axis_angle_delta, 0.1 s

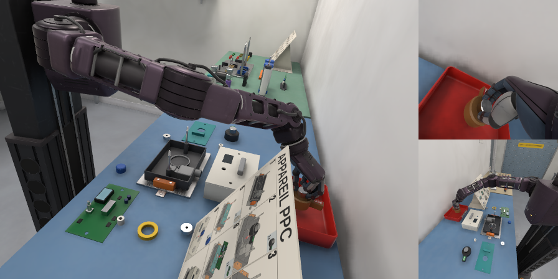R 672 -194 937, 0 0 -100, 86 -50 0, 20, tips 13 23 104, 20 55 105, 5 55 105, -9 35 47, -18 35 43. Base. Camera 423 -721 1358, -1 86 -50, 99 8 11

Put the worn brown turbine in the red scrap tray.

position: 0.0 0.0 -2.0; rotation: 0.06 -0.95 -0.31 0.1; gripper: 0.5; thumb: 0.3 2.8 -1.2; index: -0.2 -1.5 -0.5; middle: 0.0 -1.4 -0.6; ring: 0.0 0.0 0.0; little: 0.0 0.0 0.0
base: 0.0 0.0 0.0
